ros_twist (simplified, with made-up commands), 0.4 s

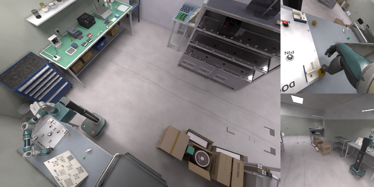R 510 36 914, 0 0 -100, -72 70 0, 37, tips 15 25 123, 24 77 125, 7 76 125, -10 40 66, -22 39 60. Base. Camera -133 1008 2585, -36 -21 -91, -52 85 1

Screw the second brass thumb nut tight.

twist: {linear: {x: 0.032, y: 0.004, z: -0.002}, angular: {x: 0.00, y: 0.00, z: 0.00}}
gripper: {position: 0.044}
thumb: {thumb_x: -0.002, thumb_y: -0.015, thumb_z: 0.002}
index: {index_x: 0.000, index_y: 0.000, index_z: 0.000}
middle: {middle_x: 0.000, middle_y: 0.000, middle_z: 0.000}
ring: {ring_x: 0.000, ring_y: 0.000, ring_z: 0.000}
little: {little_x: 0.000, little_y: 0.000, little_z: 0.000}
cmd_vel: {linear: {x: 0.000, y: 0.000}, angular: {z: 0.000}}
